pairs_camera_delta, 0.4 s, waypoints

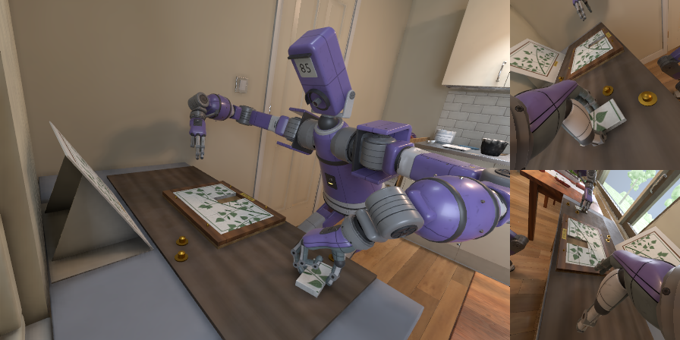R -229 -73 999, -11 95 30, 20 31 -93, 96, tips 15 -11 123, 24 105 124, 6 105 125, -10 40 66. L 135 226 532, -12 95 30, 80 27 -53, 46, tips 15 -16 124, 23 -77 126, 6 -77 126, -10 -40 65. Base. Camera 383, 11 -95 -30

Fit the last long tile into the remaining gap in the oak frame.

R: position x=+0 y=+0 z=-1 grip=-1 thumb thumb_x=+0 thumb_y=+0 thumb_z=+0 index index_x=+0 index_y=+1 index_z=-1 middle middle_x=+0 middle_y=+0 middle_z=+0 ring ring_x=+0 ring_y=+0 ring_z=-1 | L: position x=+0 y=-5 z=-1 rotation rx=-0.5 ry=+0.1 rz=-0.3 grip=-15 thumb thumb_x=+0 thumb_y=-13 thumb_z=-2 index index_x=+0 index_y=+7 index_z=-1 middle middle_x=+0 middle_y=+7 middle_z=-2 ring ring_x=+0 ring_y=+0 ring_z=-5 | base forward=-1 left=+0 turn_left=+0.0
